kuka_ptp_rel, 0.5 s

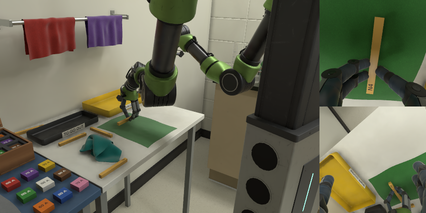R joints -5 16 104 -9 -72 -163, 642 -185 202, 16 6 -98, -97 20 -15, 126, tips 0 -75 146, 12 74 147, -12 74 147. L joints -25 23 68 -29 -63 -130, 625 23 36, 0 -1 -100, 95 32 0, 8, tips 0 13 145, 12 -12 147, -12 -12 147. Torso joints 732. Base. Camera -380 614 549, 74 -56 -37, -60 -80 2

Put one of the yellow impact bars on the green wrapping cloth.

L: PTP_REL {A1 0.03, A2 0.20, A3 -2.58, A4 -0.63, A5 2.08, A6 1.32}
L: GRIP(0.0)
